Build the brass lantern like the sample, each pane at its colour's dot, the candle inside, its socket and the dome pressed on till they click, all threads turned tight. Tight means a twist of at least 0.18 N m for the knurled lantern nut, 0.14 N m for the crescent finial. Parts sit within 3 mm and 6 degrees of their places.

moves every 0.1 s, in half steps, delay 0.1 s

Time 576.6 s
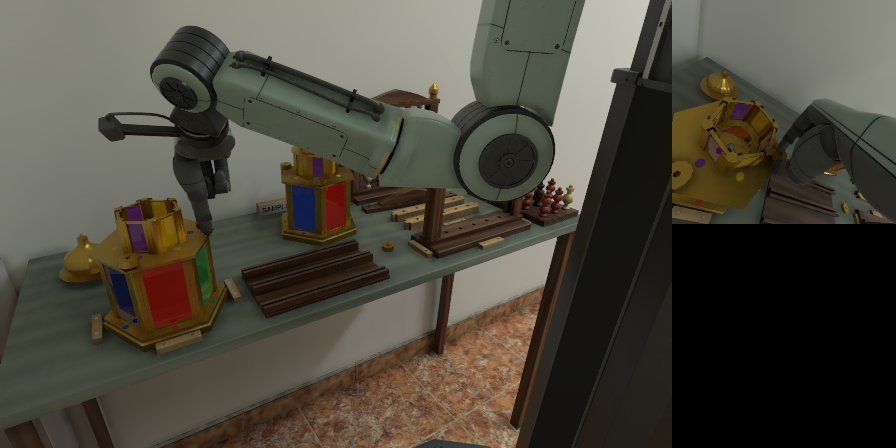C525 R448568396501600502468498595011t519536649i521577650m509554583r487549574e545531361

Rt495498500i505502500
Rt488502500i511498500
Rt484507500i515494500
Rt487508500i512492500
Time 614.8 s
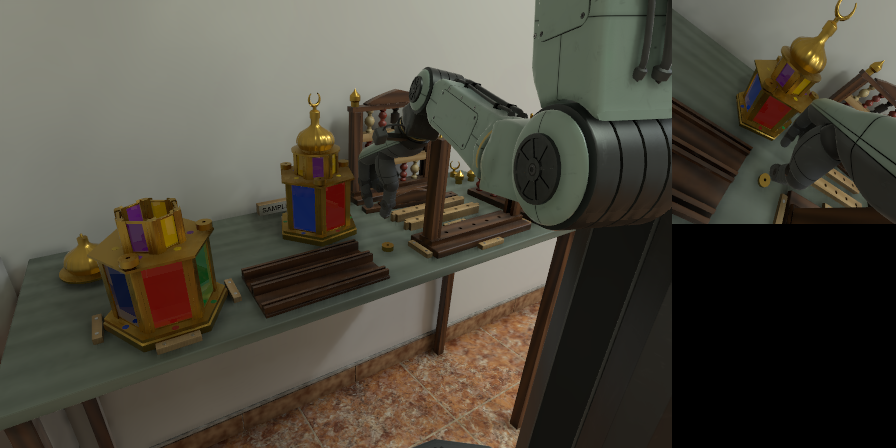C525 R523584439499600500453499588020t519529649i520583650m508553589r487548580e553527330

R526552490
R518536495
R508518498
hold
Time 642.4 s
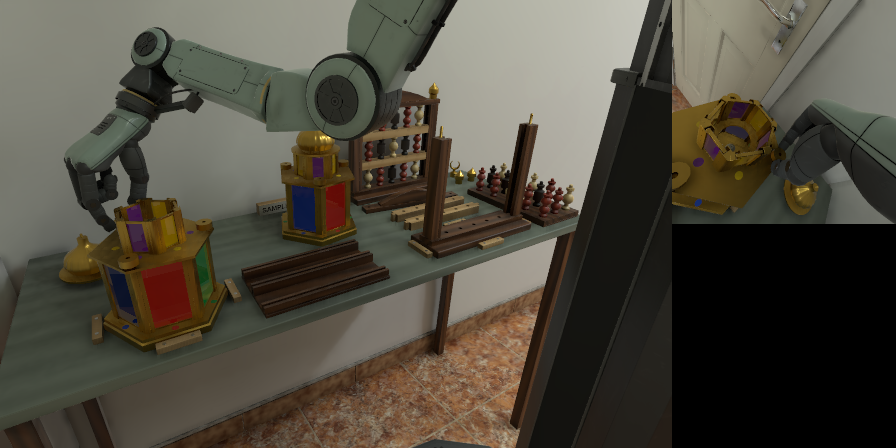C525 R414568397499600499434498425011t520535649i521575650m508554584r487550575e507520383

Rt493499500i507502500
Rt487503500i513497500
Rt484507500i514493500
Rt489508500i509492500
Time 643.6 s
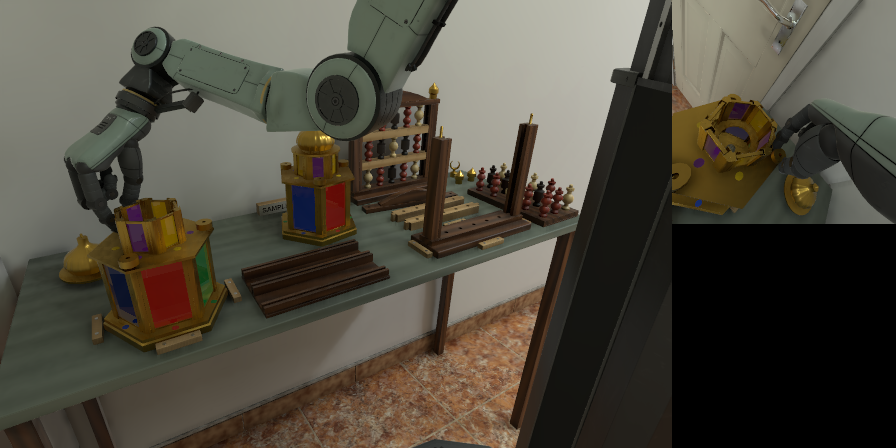C525 R415568396499600499434498425001t508541649i533570650m508554584r487550575e507520383

Rt512506498i494493497
Rt512507498i494493497
Rt511509497i494492497
Rt510510497
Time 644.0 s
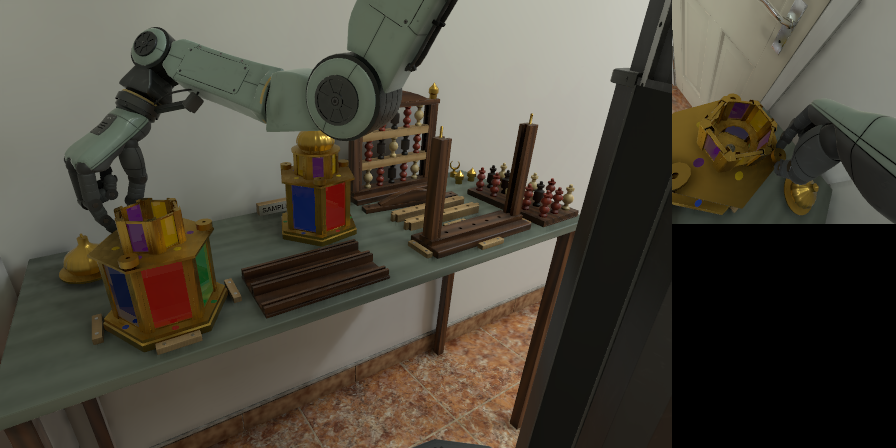C525 R414568397499600499434498425008t515536649i525573651m508554584r487550575e507520383

Rt504499500i497501500
Rt502496500i499504500
Rt501496500i501505500
Rt496498500i505503500
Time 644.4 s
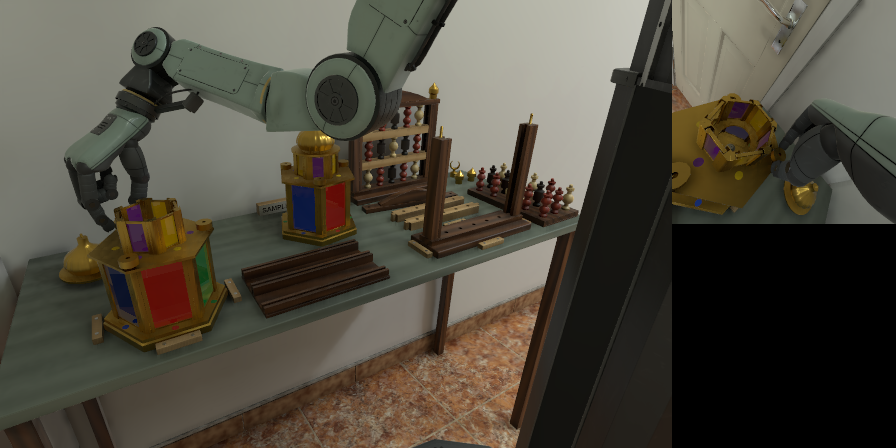C525 R415568397499600499434498425013t519533649i521577650m508554584r487550575e507520383

Rt489502500i511499500
Rt485506500i514494500
Rt487508500i512492500
Rt494509499i505492499
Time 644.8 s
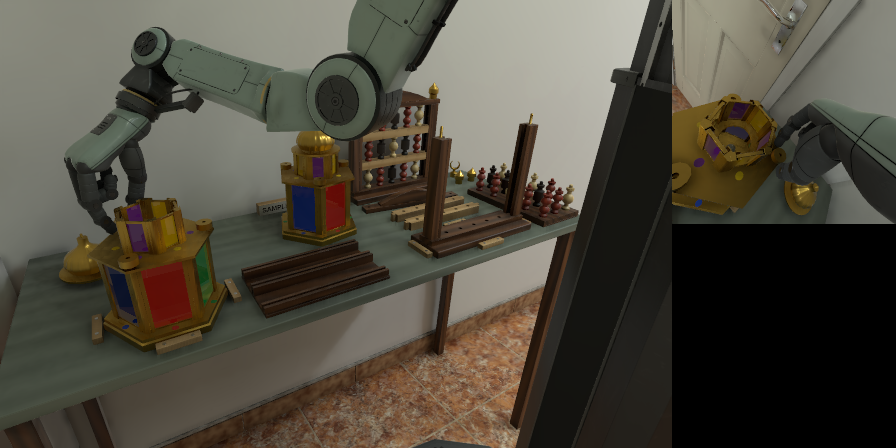C525 R415568396499600499434498425010t507535649i534575651m508554584r487550575e507520383

Rt503510499i498491498
Rt508511499i494489498
Rt510506500i495492498
Ri495493498
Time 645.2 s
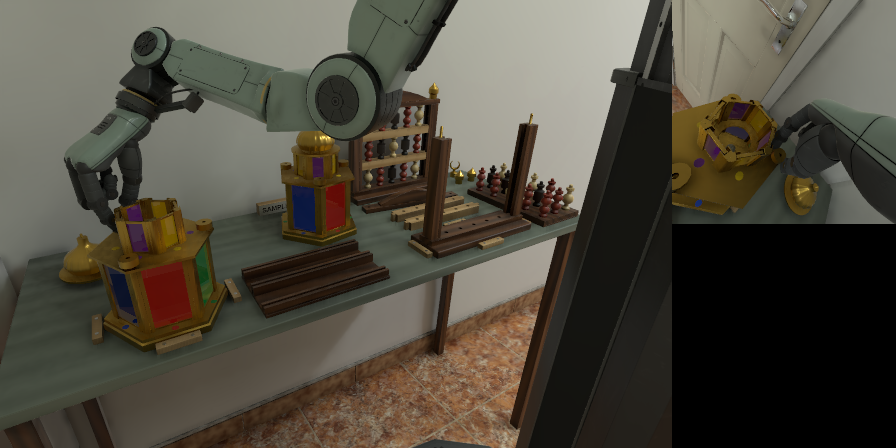C525 R415568396499600499434498425000t505543649i536568651m508554584r487550575e507520383

Rt509505499i495493497
Rt510505499i494493497
Rt511505499i494493497
Rt512506498i493493497
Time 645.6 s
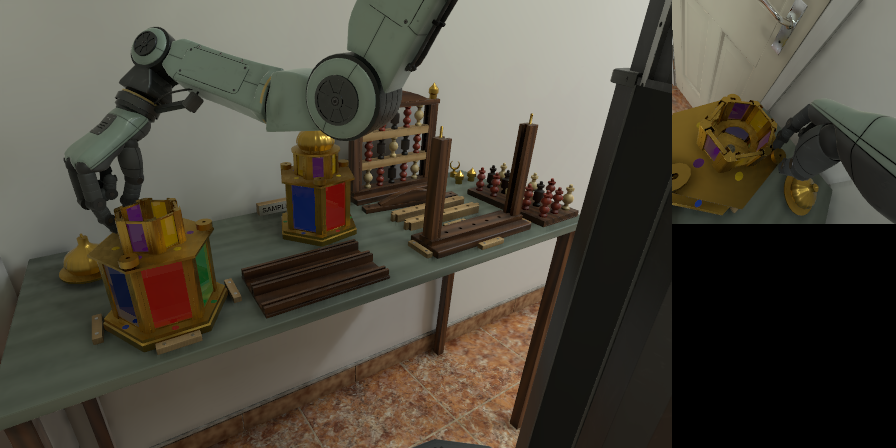C525 R414568396499600499434498425003t508540649i532571651m508554584r487550575e507520383

Rt512507498i494492497
Rt511508497i494491496
Rt509509497
Rt504499499i497500499
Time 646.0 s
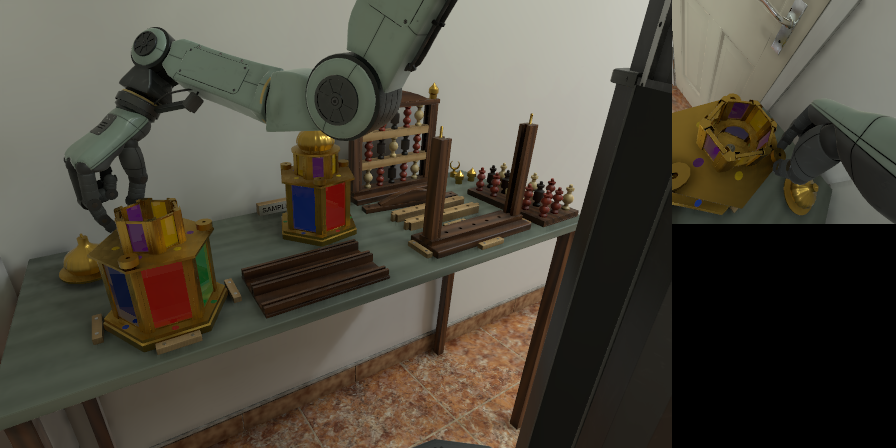C525 R414568397499600499434498425008t517536649i523574651m508554584r487550575e507520383

Rt502497500i499503500
Rt501495500i499505500
Rt498497500i502503500
Rt491499500i508501500
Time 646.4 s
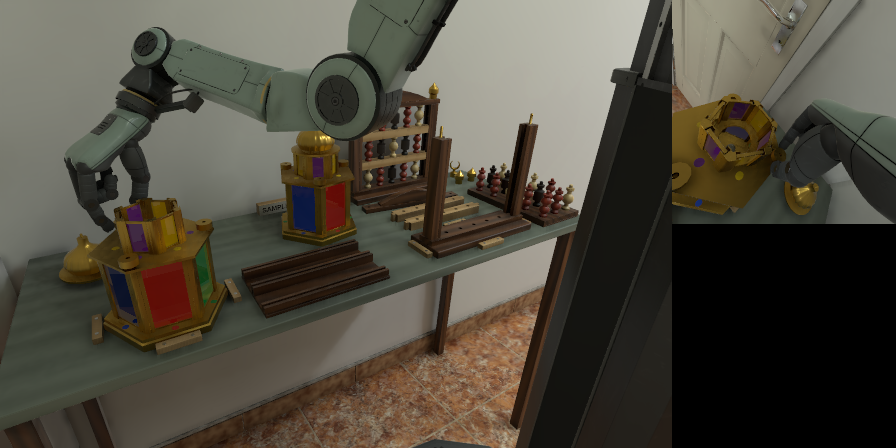C525 R415568396499600499434498425014t520532649i521578650m508554584r487550575e507520383

Rt486504500i514496500
Rt485508500i514493500
Rt491509500i508492500
Rt500510500i501491499
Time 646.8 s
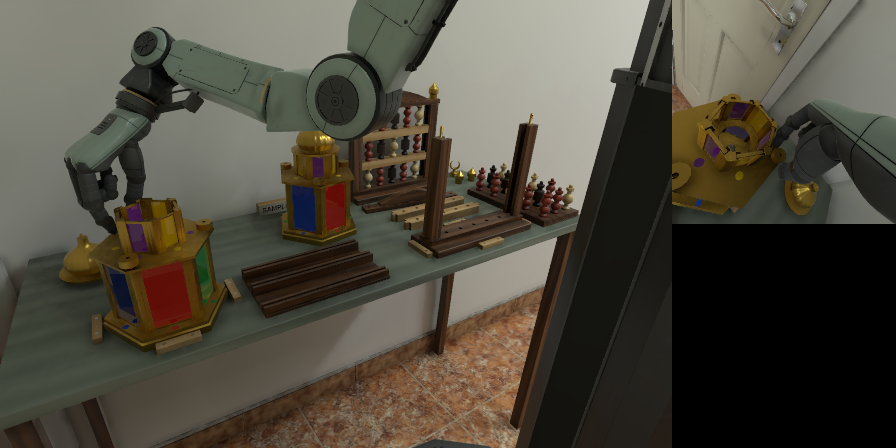C525 R415568396499600499434498425008t504537649i537573650m508554584r487550575e507520383

Rt507511499i496490498
Rt509510499i494490497
Rt508505499i495493498
Rt508504500i495494498
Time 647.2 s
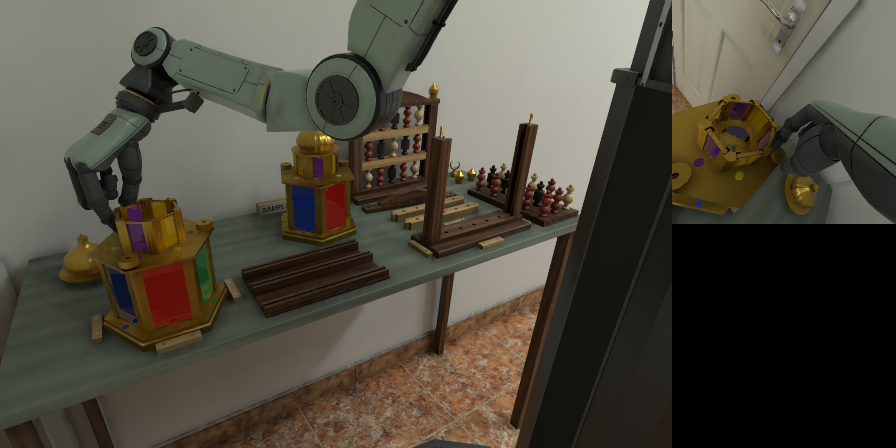C525 R415568396499600499434498425000t506544649i535568650m508554584r487550575e507520383

Rt509504499i495494497
Rt510504499i494494497
Rt512505498i494494497
Rt512506498i494493497
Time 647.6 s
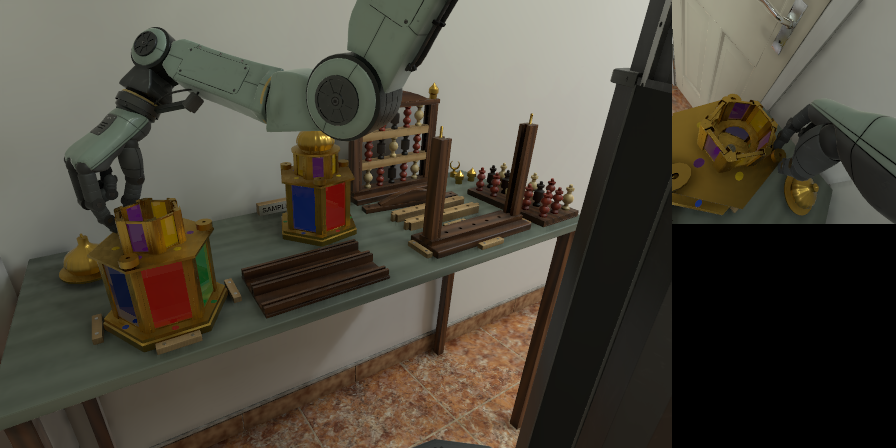C525 R415568396499600499434498425004t509540649i531571650m508554584r487550575e507520383

Rt511508497i494492497
Rt510509497i495492497
Rt509510497
Rt504499500i498502500
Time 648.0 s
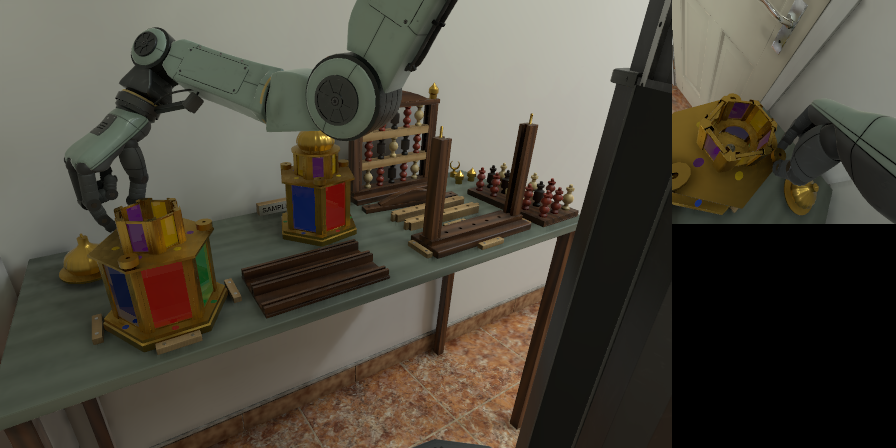C525 R414568396499600499434498425009t517536649i522574650m508554584r487550575e507520383

Rt502496500i499505500
Rt500496500i500505500
Rt494498500i505502500
Rt488502500i512498500
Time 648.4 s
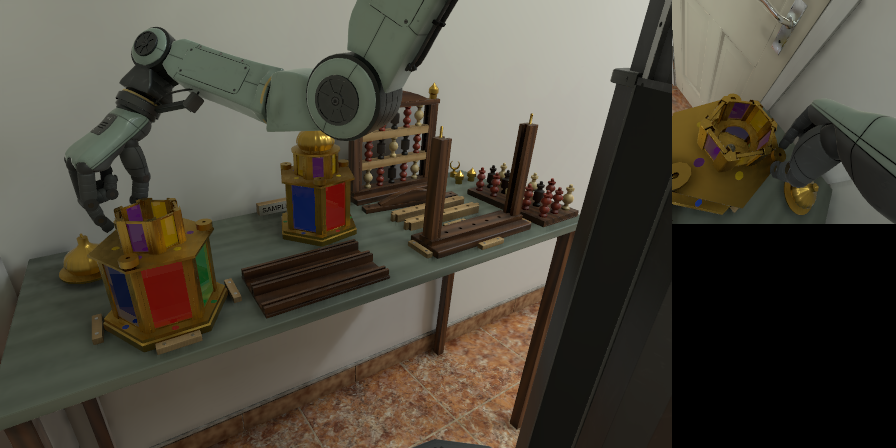C525 R415568396499600499434498425015t519532649i522578650m508554584r487550575e507520383

Rt485507500i515493500
Rt488509500i511492500
Rt496509499i504492499
Rt504510499i497491498
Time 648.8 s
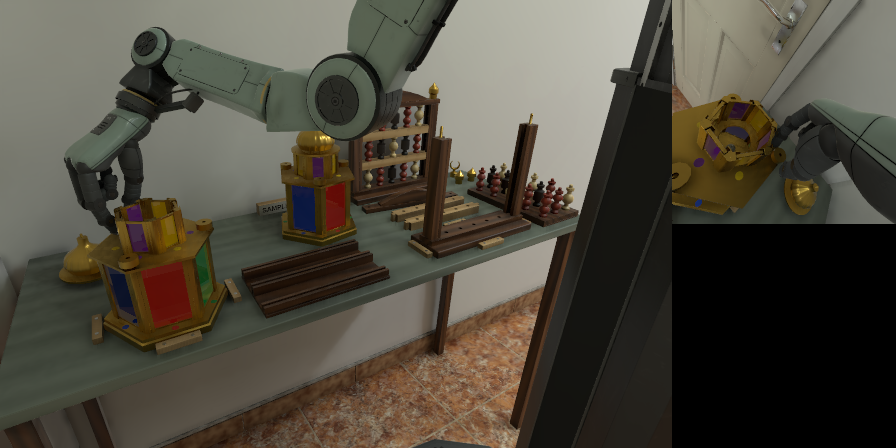C525 R415568396499600499434498425005t503539649i538571651m508554584r487550575e507520383

Rt509510499i494489497
Rt509506500i495492498
Rt509505500i495493498
Rt509505499i495494497
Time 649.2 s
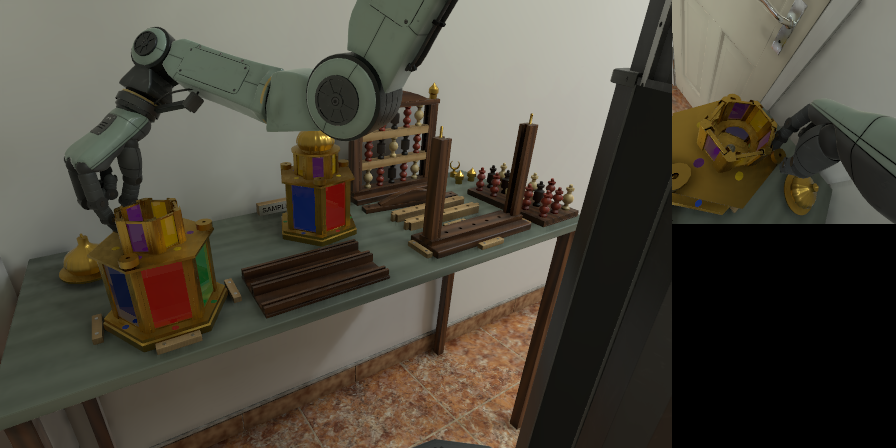C525 R415568396499600499434498425000t506542649i535568650m508554584r487550575e507520383

Rt510505498i494494497
Rt511505498i493494497
Rt512506498i493493497
Rt513507498i494492497
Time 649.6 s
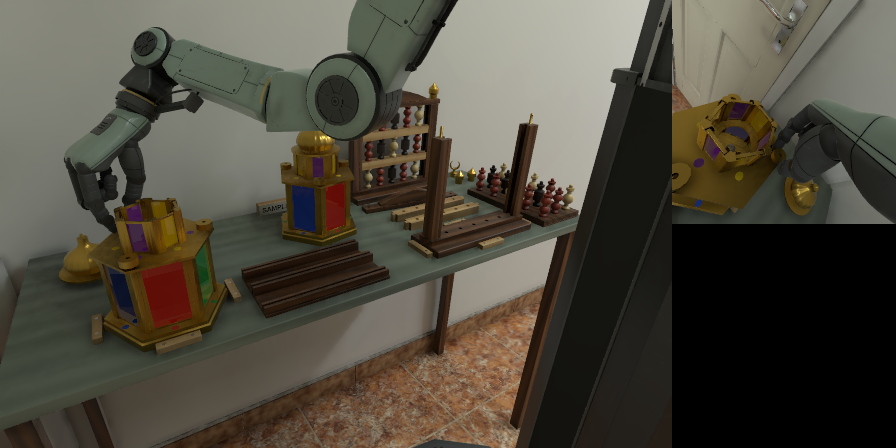C525 R414568396499600499434498425005t510538648i529572651m508554584r487550575e507520383

Rt511509498i495491497
Rt510510497
Rt504499500i497501500
Rt502497500i499503500
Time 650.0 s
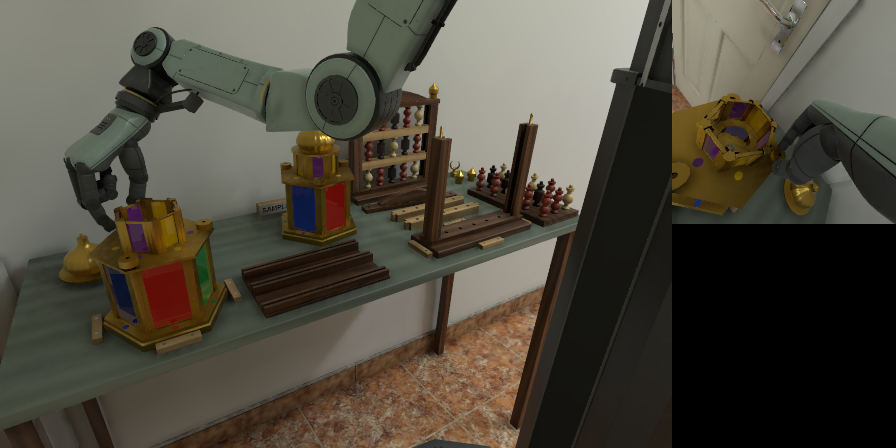C525 R414568397499600499434498425009t519536649i521574651m508554584r487550575e507520383

Rt501496500i500504500
Rt497497500i504503500
Rt490500500i509500500
Rt485505500i514495500
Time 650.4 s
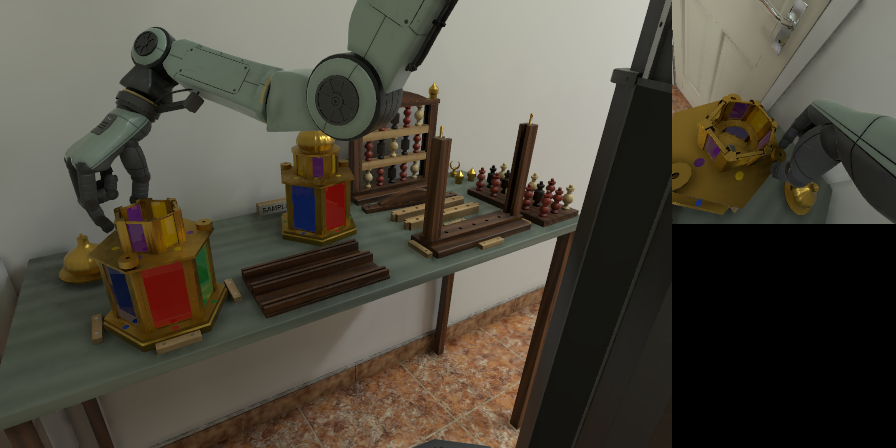C525 R415568396499600499434498425015t518532649i523578651m508554584r487550575e507520383

Rt486508500i514492500
Rt493509499i507492499
Rt501510499i499491498
Rt507510499i494490497
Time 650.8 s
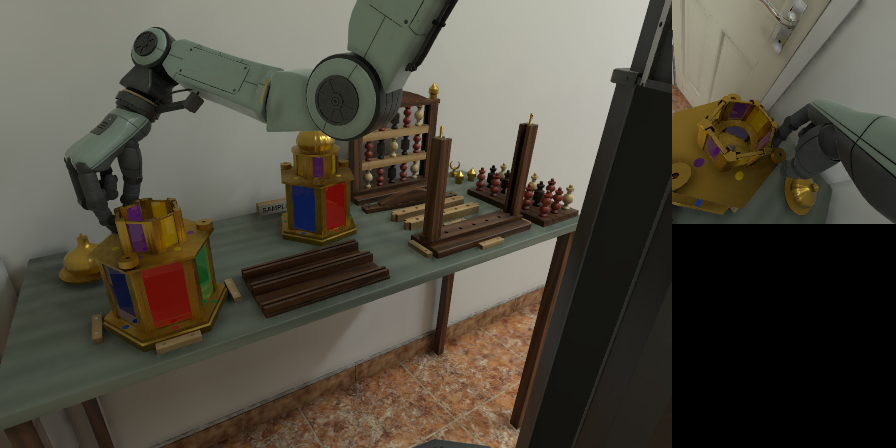C525 R415568396499600499434498425002t503540649i538570650m508554584r487550575e507520383

Rt508509499i494490497
Rt509505500i496493498
Ri495494498
Rt510504499i495494498
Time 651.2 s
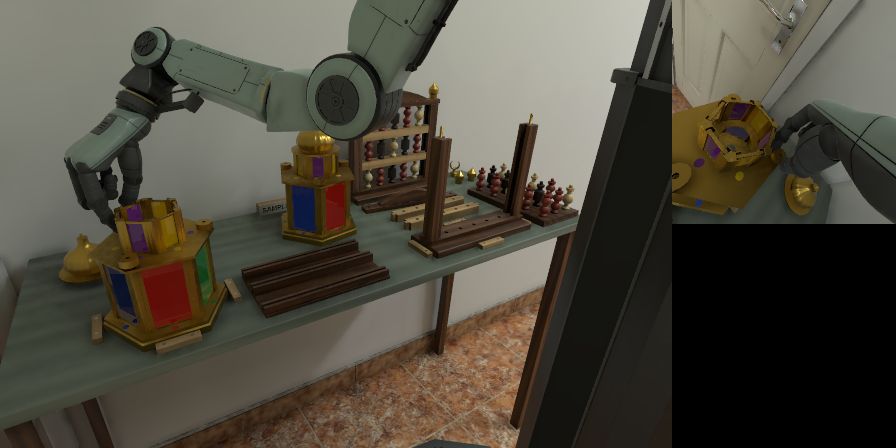C525 R415568396499600499434498425000t506543649i535568650m508554584r487550575e507520383

Rt511504498i494494497
Rt511505498i493494497
Rt511507498i493493497
Rt511508498i494492497
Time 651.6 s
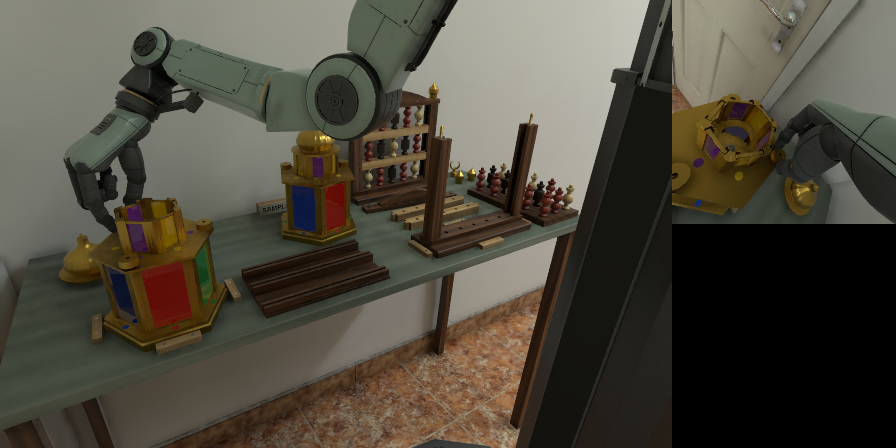C525 R414568396499600499434498425006t512538649i528572651m508554584r487550575e507520383

Rt510509497i496491497
Ri498491497
Rt503498500i498503500
R502500499t501495500i499505500
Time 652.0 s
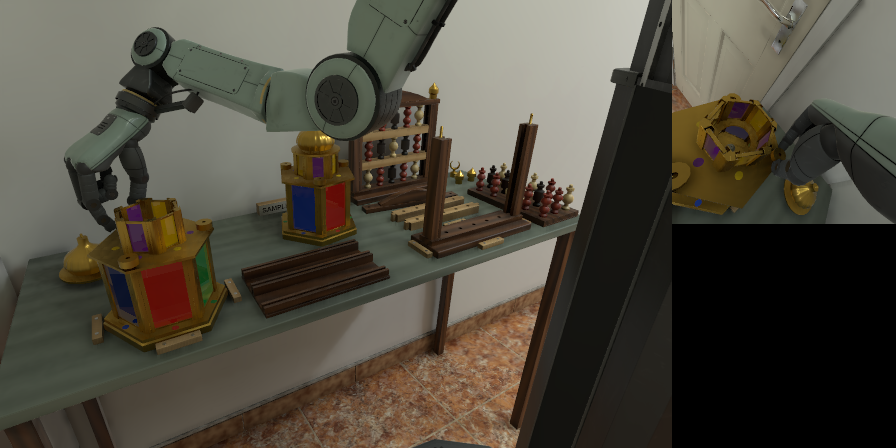C525 R414568397499600499434498425009t519536649i521574650m508554584r487550575e507520383

Rt499496500i501505500
Rt493499500i507502500
Rt487503500i513497500
Rt485507500i515493500
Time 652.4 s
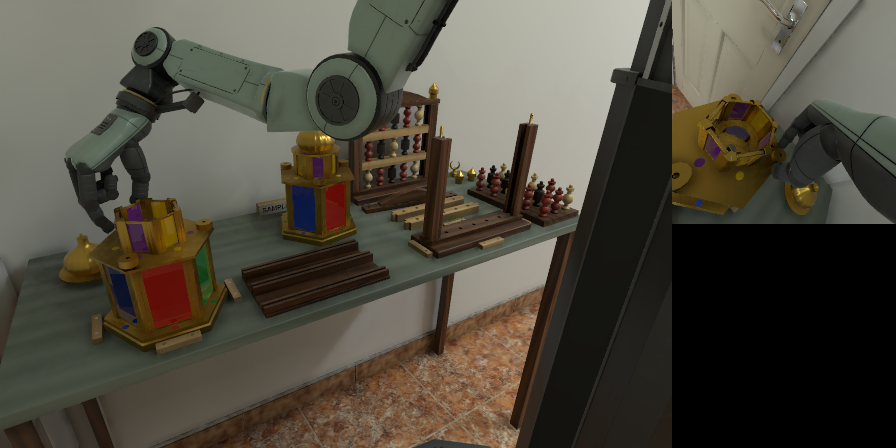C525 R415568396499600499434498425015t515532649i526578650m508554584r487550575e507520383

Rt490509500i510492500
Rt498509499i502492499
Rt505510499i496490498
Rt508510499i494489497
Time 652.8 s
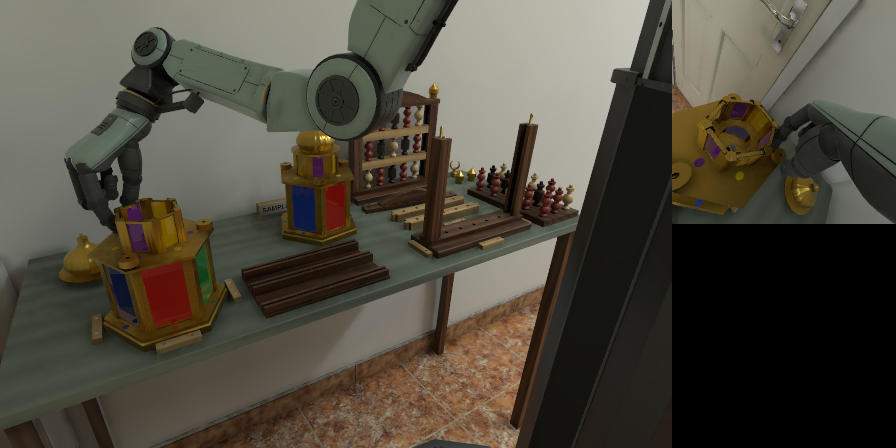C525 R415568396499600499434498425000t504542649i537569650m508554584r487550575e507520383

Rt508505500i495493498
Rt508505500i495494498
Rt509505499i495494498
Rt510505498i494494497
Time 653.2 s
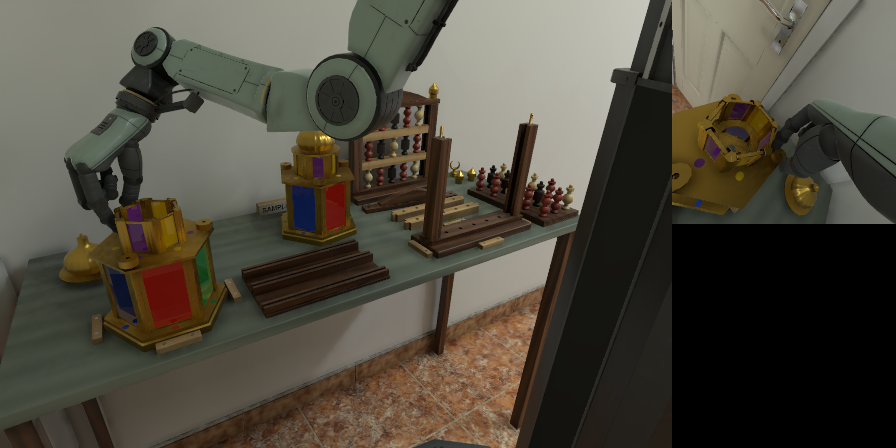C525 R415568396499600499434498425000t506542649i534568651m508554584r487550575e507520383

Rt512505498i494494497
Rt512506498i493494497
Rt512508498i494493497
Rt511509497i495492497
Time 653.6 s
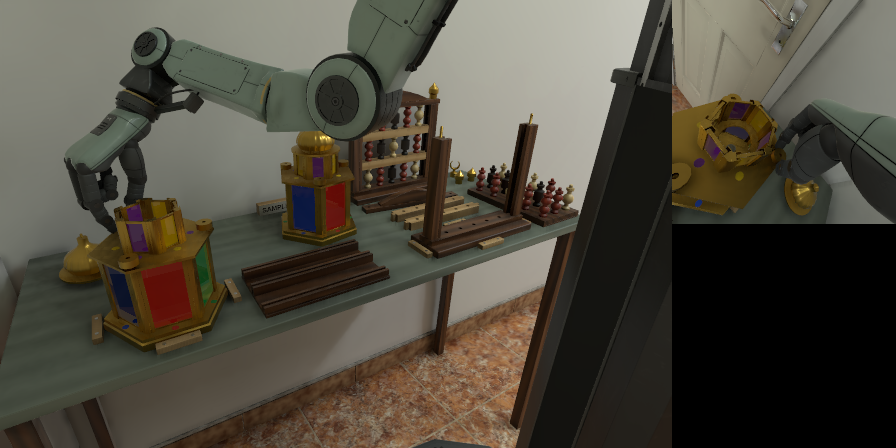C525 R415568396499600499434498425007t513537649i526573651m508554584r487550575e507520383

Rt510510497
Rt504499500i497501500
Rt502496500i499504500
Rt501496500i500504500
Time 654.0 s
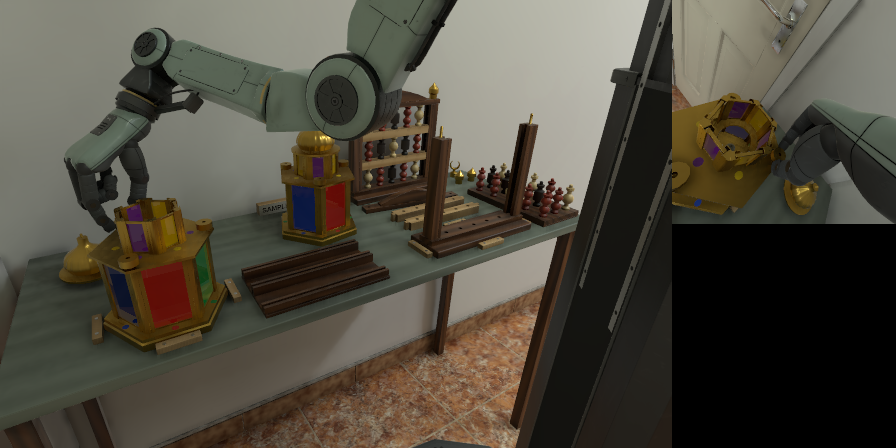C525 R414568397499600499434498425011t519535649i521575651m508554584r487550575e507520383

Rt496498500i505502500
Rt489501500i511499500
Rt485506500i515494500
Rt487508500i513492500
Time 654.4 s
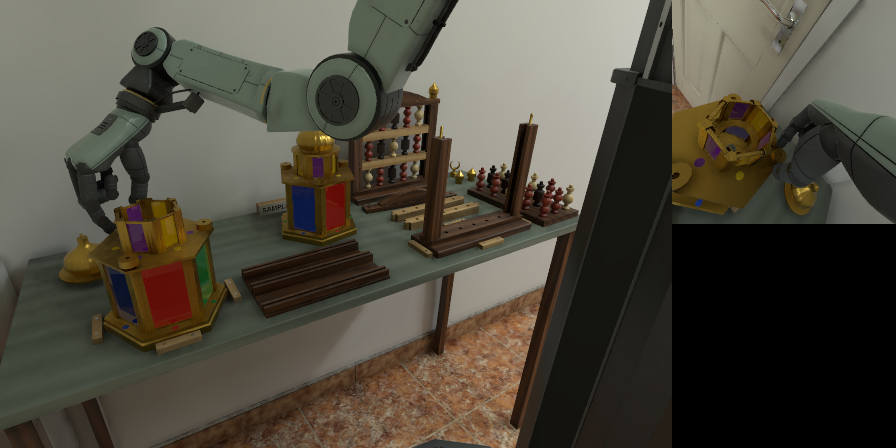C525 R415568396499600499434498425014t512533649i529577651m508554584r487550575e507520383

Rt494509499i505492499
Rt503510499i498491498
Rt508511499i494490497
Rt509506500i494492498
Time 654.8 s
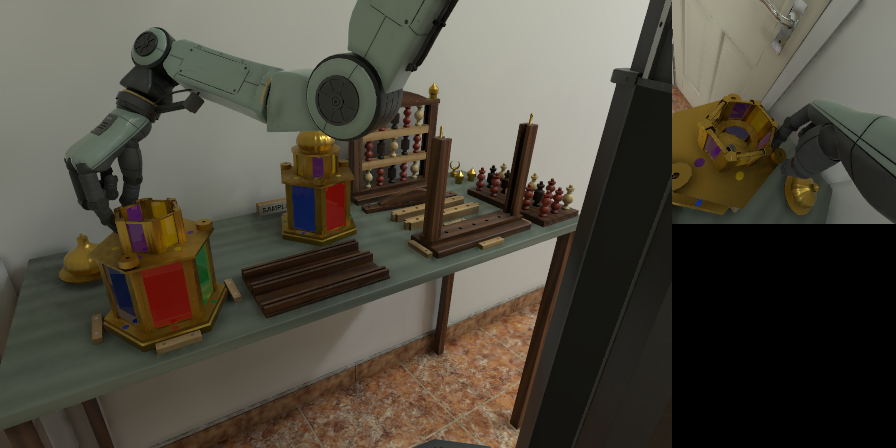C525 R415568396499600499434498425000t504543648i537568650m508554584r487550575e507520383

Rt509505500i495493498
Rt509505499i495494497
Rt509505499i494494497
Rt510506498i493494497
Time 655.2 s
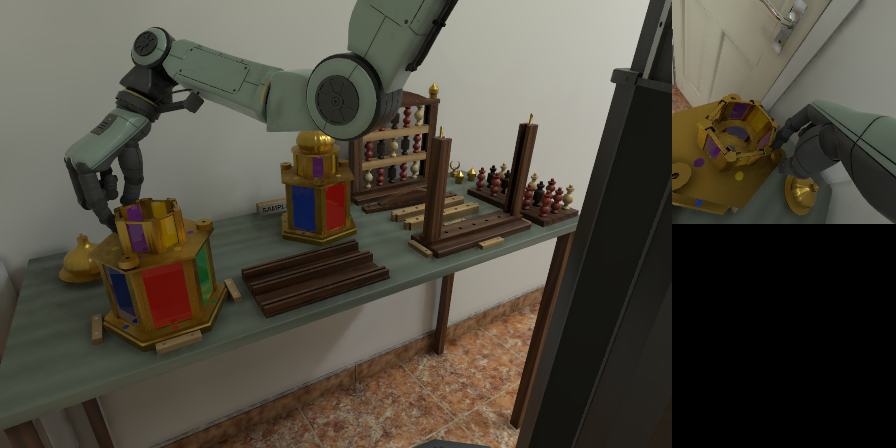C525 R415568396499600499434498425002t508541649i533570650m508554584r487550575e507520383

Rt511506498i494493497
Rt511507497i494492497
Rt510508497i495491497
Rt509509497i496491497
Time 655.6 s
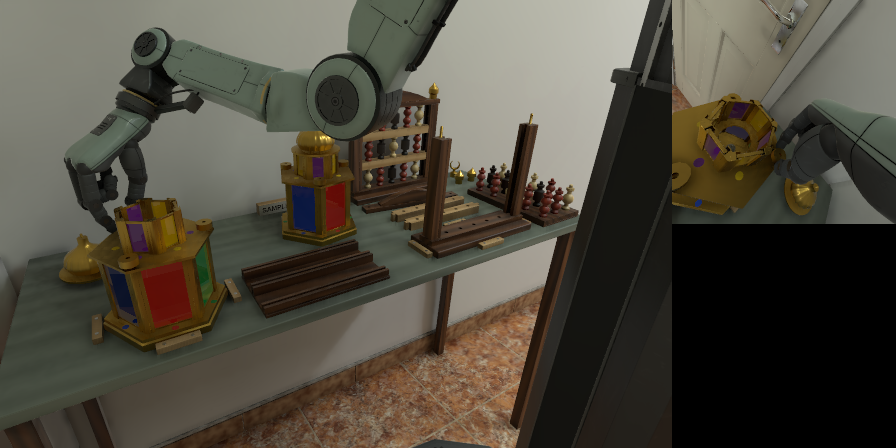C525 R414568396499600499434498425008t515537649i525573651m508554584r487550575e507520383

Rt504499500i497501500
Rt502497500i498504500
Rt501496500i499505500
Rt498497500i502503500
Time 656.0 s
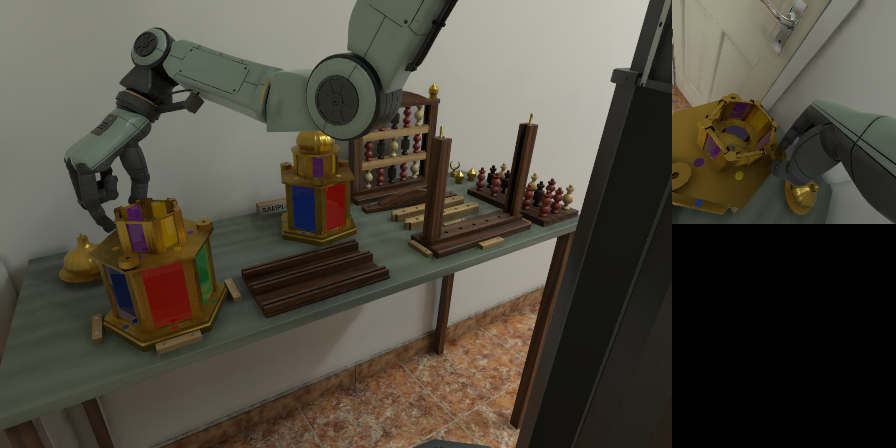C525 R415568396499600499434498425012t520534649i521576650m508554584r487550575e507520383

Rt492500500i509501500
Rt486504500i514496500
Rt485508500i514493500
Rt491508500i508492500
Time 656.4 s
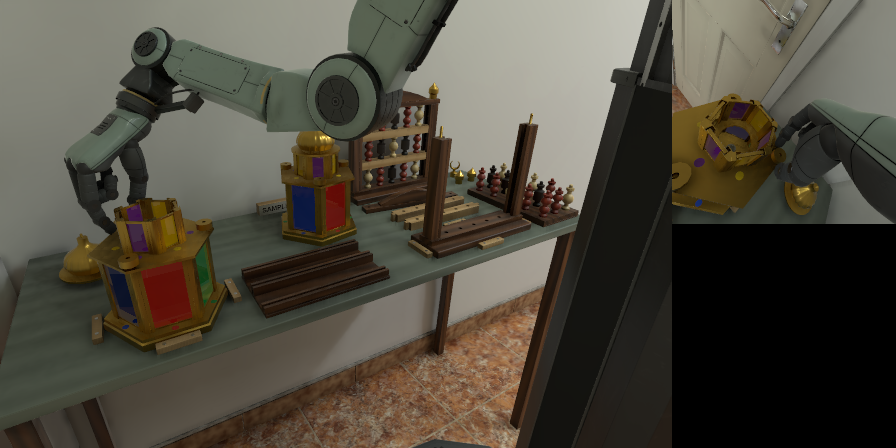C525 R415568396499600499434498425012t509534649i533576651m508554584r487550575e507520383

Rt500509500i501491499
Rt506510499i495490498
Rt509510499i494490497
Rt508505500i495493498
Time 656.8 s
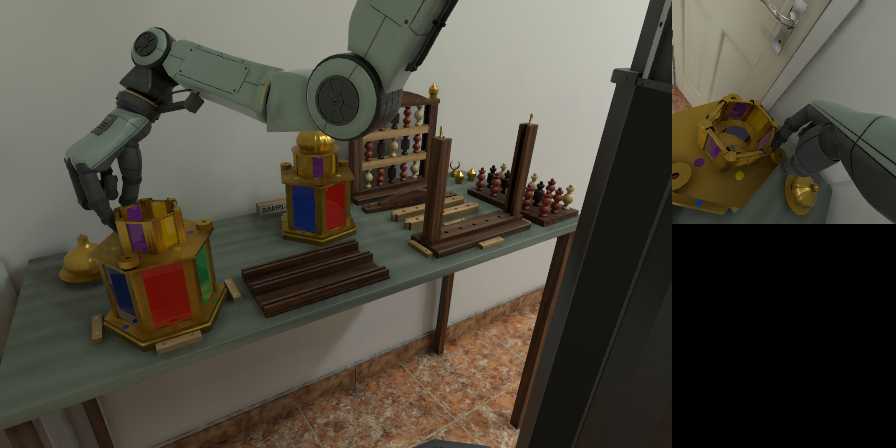C525 R415568396499600499434498425000t505543649i536567650m508554584r487550575e507520383

Rt509505499i496494497
Rt509504499i495494497
Rt510505498i494494497
Rt511505498i493494497
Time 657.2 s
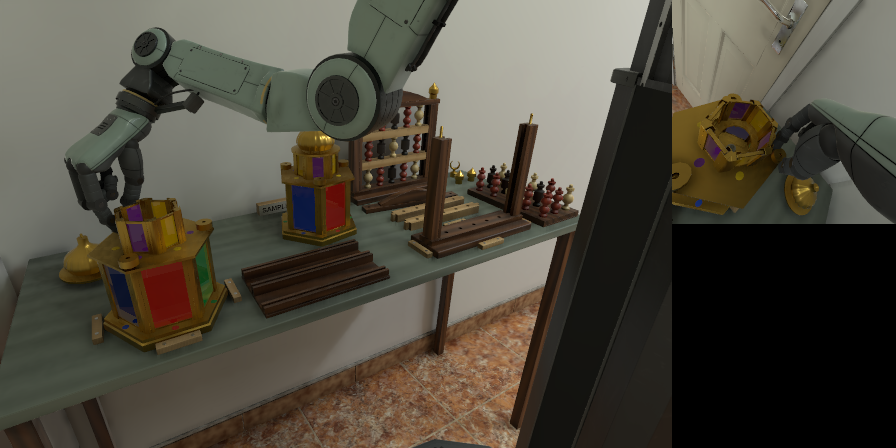C525 R415568396499600499434498425002t508541649i533569650m508554584r487550575e507520383

Rt512506498i493494497
Rt512508498i494493497
Rt510509497i495491497
Rt509510497
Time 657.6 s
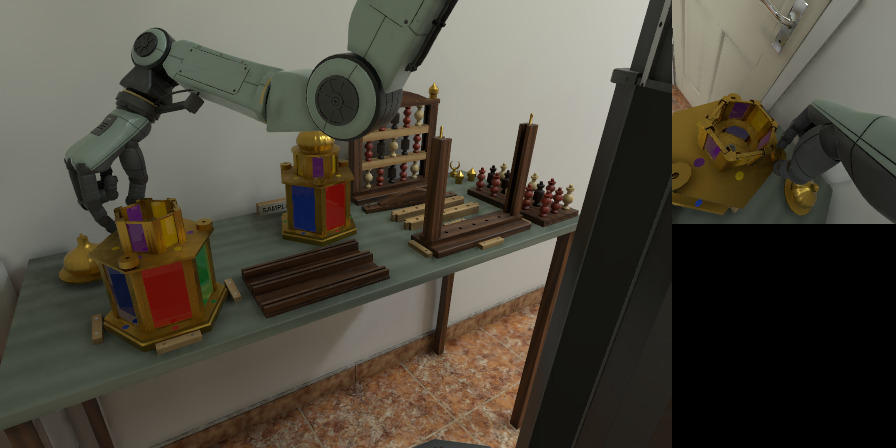C525 R415568396499600499434498425009t516536649i524574650m508554584r487550575e507520383

Rt503499500i498502500
Rt502496500i500505500
Rt500496500i501505500
Rt495498500i506502500
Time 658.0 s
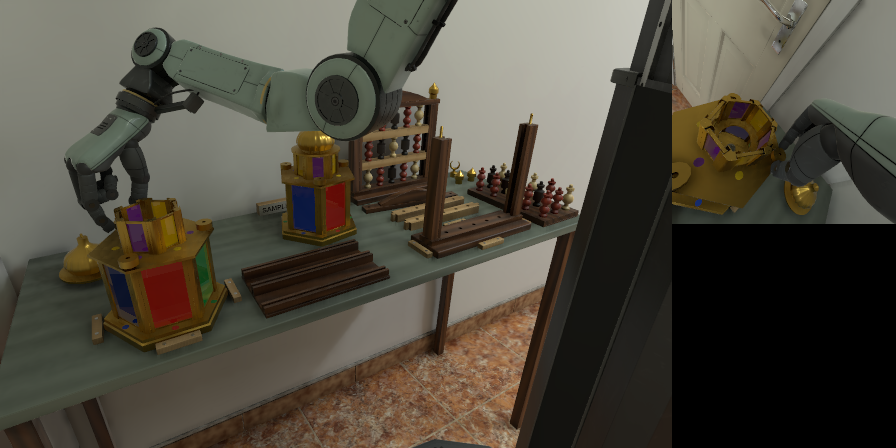C525 R415568397499600499434498425013t520533649i521577650m508554584r487550575e507520383

Rt488503500i512498500
Rt484507500i514493500
Rt488509500i511492500
Rt496509499i504492499
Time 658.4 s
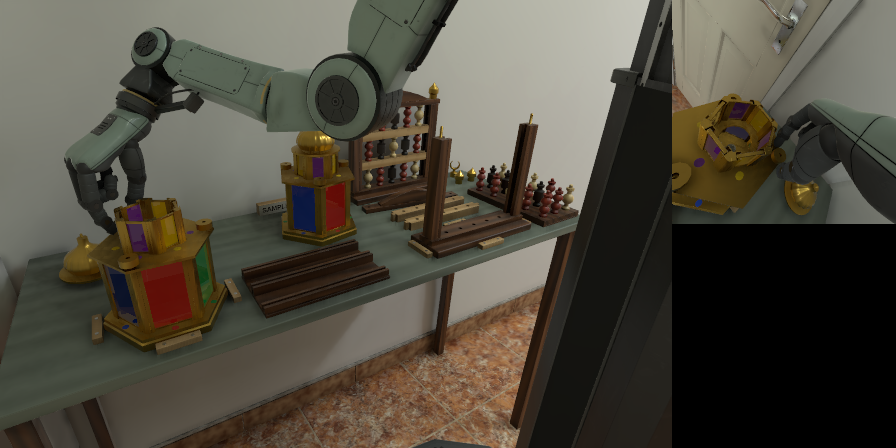C525 R415568396499600499434498425009t506536649i535574651m508554584r487550575e507520383

Rt504510499i497490498
Rt509510499i494489498
Rt509506500i494492498
Rt509505500i495493498
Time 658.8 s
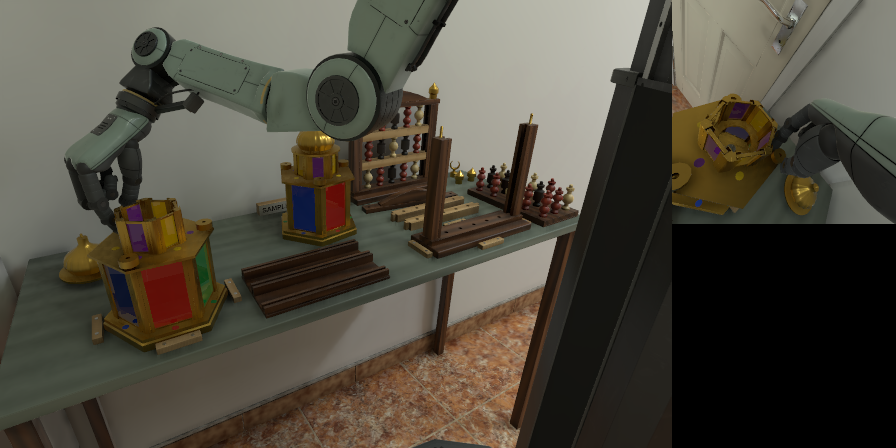C525 R415568396499600499434498425000t505543649i536568651m508554584r487550575e507520383

Rt510505499i495493497
Rt511505499i495494497
Rt512506498i494494496
Rt512507498i493493497
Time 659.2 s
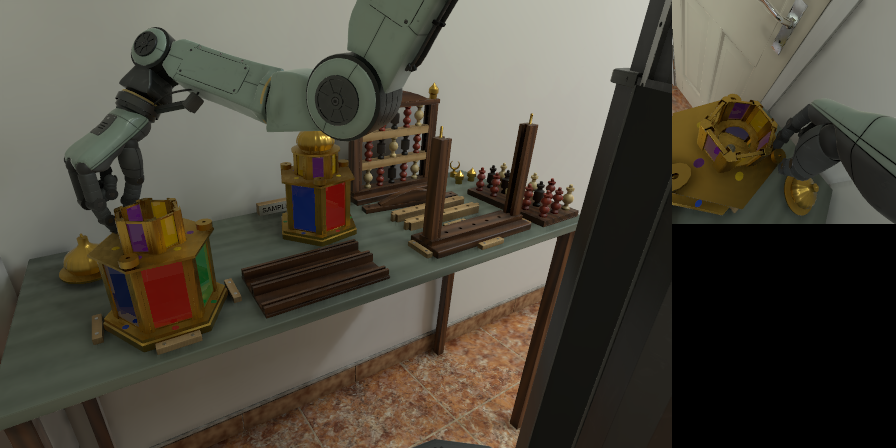C525 R415568396499600499434498425004t508540649i532571651m508554584r487550575e507520383

Rt512508498i494492497
Rt511509497i495491497
Ri496490497
Rt504499499i497501499
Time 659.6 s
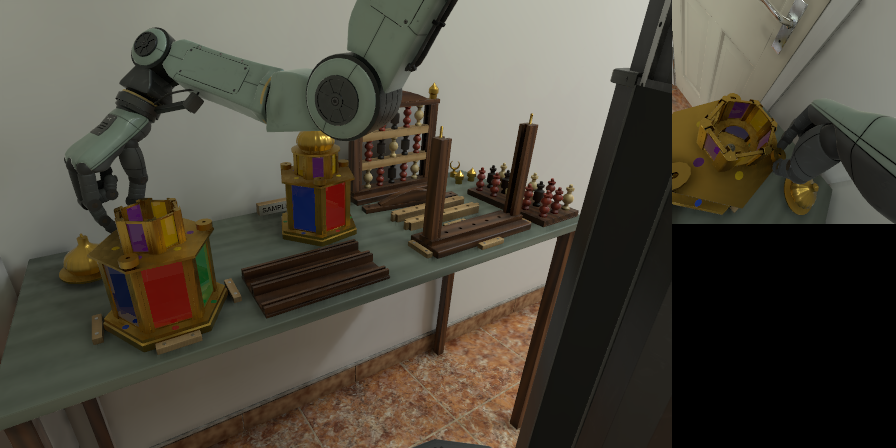C525 R414568397499600499434498425008t518537649i523574651m508554584r487550575e507520383

Rt502496500i499504500
Rt501495500i500505500
Rt497497500i504503500
Rt490500500i509499500
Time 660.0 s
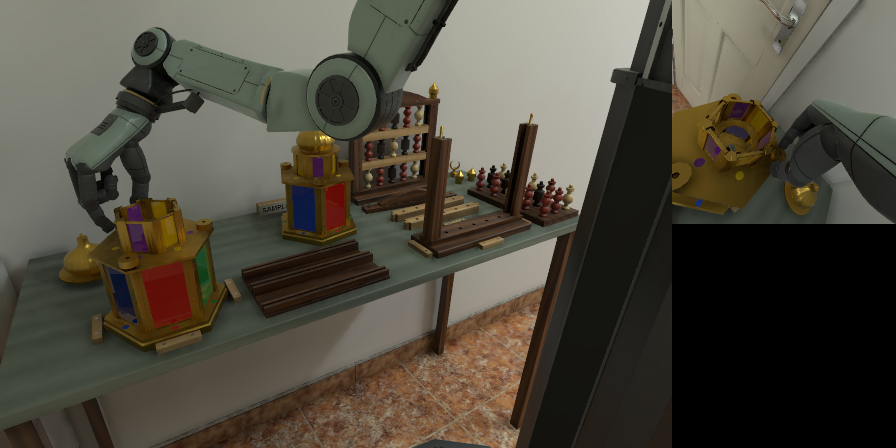C525 R415568396499600499434498425015t520532649i521578650m508554584r487550575e507520383

Rt485505500i514495500
Rt485508500i513492500
Rt493509500i507492500
Rt501510499i499491498
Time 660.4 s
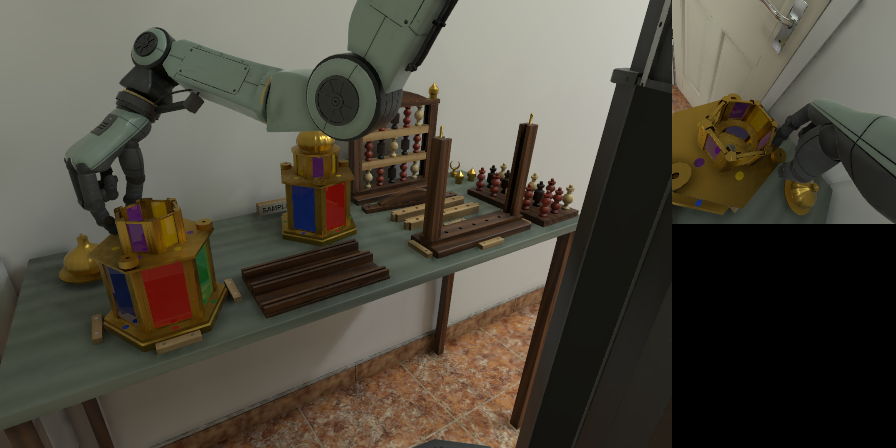C525 R415568396499600499434498425007t503537649i537573651m508554584r487550575e507520383

Rt507511499i494489498
Rt508510499i494490497
Rt508505500i495494498
Rt509504499
